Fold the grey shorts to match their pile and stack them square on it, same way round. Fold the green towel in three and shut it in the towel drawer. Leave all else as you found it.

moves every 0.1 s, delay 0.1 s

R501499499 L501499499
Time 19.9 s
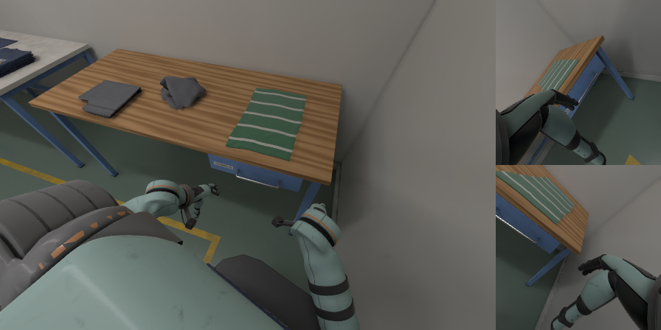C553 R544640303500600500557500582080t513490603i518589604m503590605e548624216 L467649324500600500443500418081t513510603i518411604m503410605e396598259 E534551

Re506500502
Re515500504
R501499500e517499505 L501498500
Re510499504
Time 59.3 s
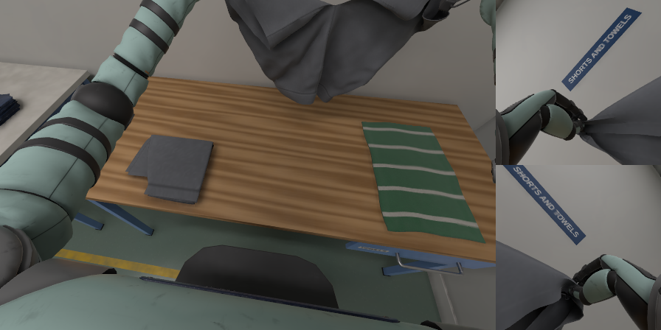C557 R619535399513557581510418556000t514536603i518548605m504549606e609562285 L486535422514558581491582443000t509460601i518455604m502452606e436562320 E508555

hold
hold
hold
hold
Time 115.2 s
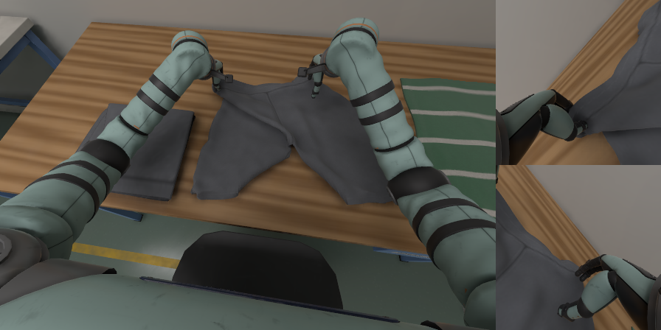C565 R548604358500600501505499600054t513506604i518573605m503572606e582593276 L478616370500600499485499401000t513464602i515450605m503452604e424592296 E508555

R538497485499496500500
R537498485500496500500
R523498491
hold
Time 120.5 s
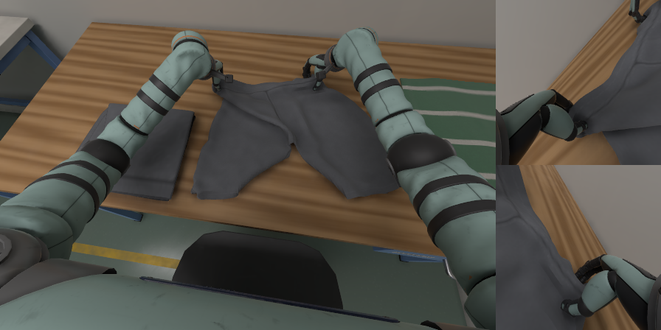C565 R552622380500600500464500593035t512516604i518563605m503565605e576581287 L478616370500600499485499401000t513463602i515450605m503452604e425592296 E508555

Ri500485496m500490498
Rt501507498i500493499m500494500
Rt500503500i500495500m500497501
Rt500499502i500498500m500499501
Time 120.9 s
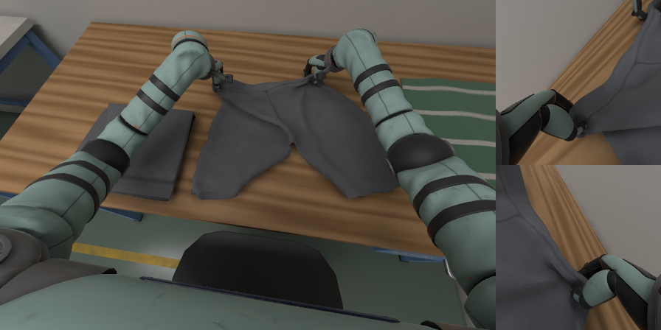C565 R552622380500600500464500593002t514538599i518551603m503554603e576581287 L478616370500600499485499401000t513463602i515450605m503452604e424592296 E508555

Rt500501501i500497500m500498501
Rt499498501i500498500m500499500
Rt500505499i500494499m500497500
Rt500507498i500493498m500496499
R501500497t502515494i500489496m500494498
Rt502520490i499485494m500492497
Rt502520489i499484493
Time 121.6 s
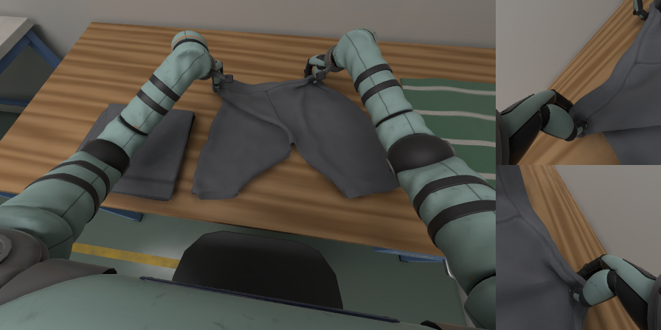C565 R552622380500600500464500593002t514536601i518550604m503551604e576581286 L478616370500600499485499401000t513463602i515450605m503452604e425592296 E508555

R500500498t502520489m501492497
Rt503521489i500483493
Ri499483493m501491497
hold
Rm500490496
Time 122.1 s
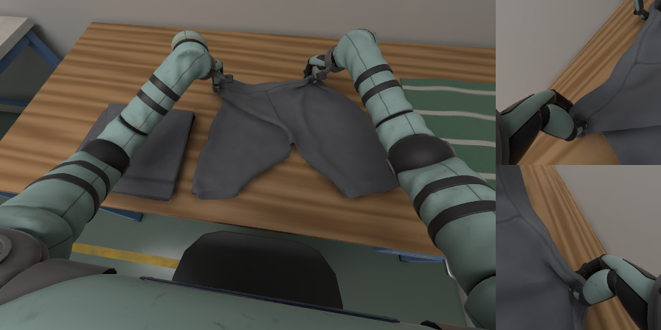C565 R552622379500600500464500593001t515537601i520550604m504551604e576581287 L478616370500600499485499401000t513463602i515450605m503452604e424592296 E508555

Rt503522488i500482492
hold
hold
hold
R502496496501503500500 L501496500501500500500
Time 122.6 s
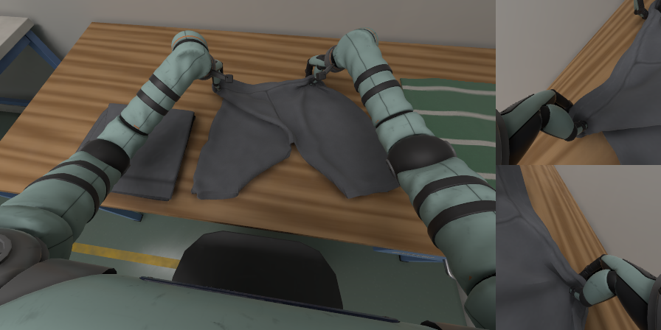C565 R552622379500600500464500593000t513537601i514550604m503550604e576581287 L478616370500600499485499401000t513463602i515450605m503452604e425592296 E508555

R504492493502505500500 L502494501502500500500
R504488491502505501500 L503491500502500500500
R504486490502506501500 L503489499502500500500e500495504
R503485490502506500500 L502488499502500500500
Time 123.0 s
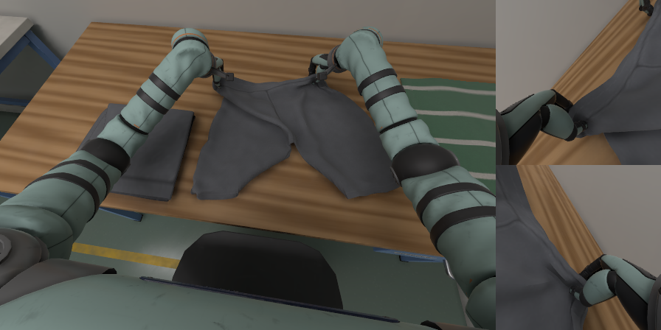C565 R554618377499600502470497595000t513537602i514550604m503550604e579584283 L479613370500600502484502401000t513463602i515450605m503452604e425592296 E508555

R502485490501506500500 L502487500502500500500
R502483490501505501500 L502486500502500500500
R503482490502505501500 L502485499502500499500
R502481489502506500500 L501484498
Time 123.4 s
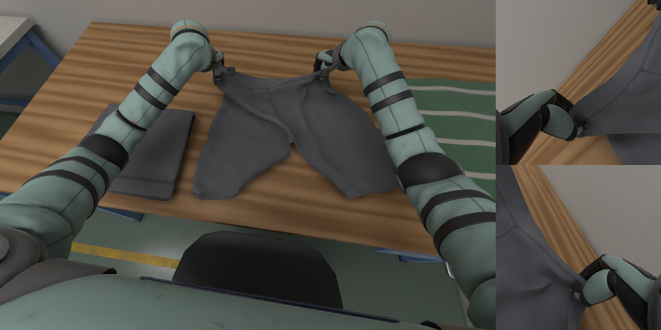C565 R555612373499600505479495598000t513537602i514550604m503550604e583587280 L480608371500600505484505401000t513463602i515450605m503452604e425590297 E508555

R502481488501506500500 L501482498502500500500
R502479488501505501500 L502482499502500500500
R501478488502505501500 L502482499502500500500
R501478488503505500500 L501480497503500500500
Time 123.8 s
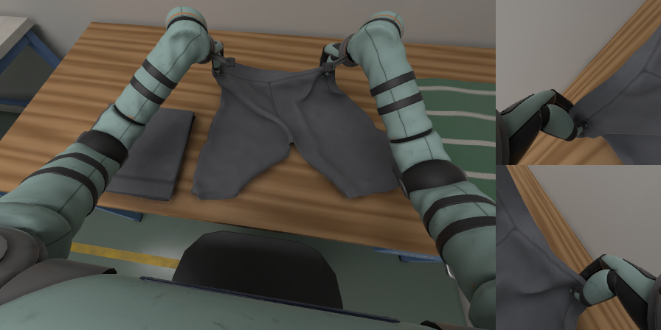C565 R555603368499600508487492599000t513537602i514550604m503550604e585589278 L481601371501600507485507401000t513463602i515450605m503452604e425588299 E508555

R501476487503504500500 L501478495504500499500
R500472485504504500500 L501475493504500499500
R500470484504504500500 L501472491504500499500
R500469483504504500500 L500470490504500500500
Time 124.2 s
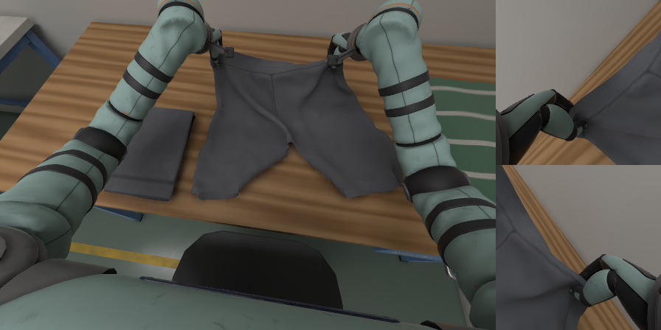C565 R556593363499599514494486599000t512537602i514550604m503550604e586590277 L481591369502599513485513402000t513463602i515450605m503452604e425587300 E508555

R500467483504504500500 L500469488504499500500
R500465483503503500500 L500467487504499499500
R499463482503503500500 L500465486504500499500
R499463481504504500500 L500464485504500500500
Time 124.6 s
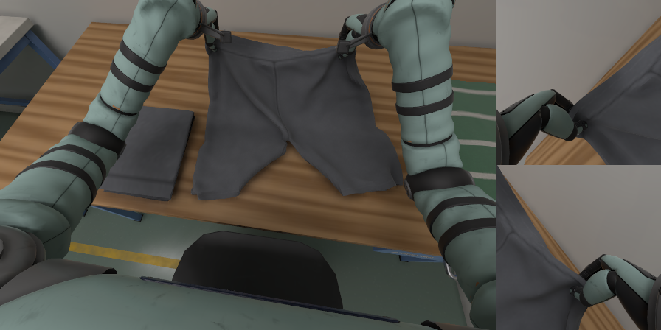C565 R556578356500598520500480598000t512537602i514550604m503550604e587589277 L481577364503598520485520403000t513463602i515450605m503452604e425584302 E508555

R499463481504504500500 L500464484504500500500
R499463482504504500500 L499465484504500500500
R499463483504504500500i503481492 L499465485504500500500e501483509
R498464484503504499500 L499466486504500499500
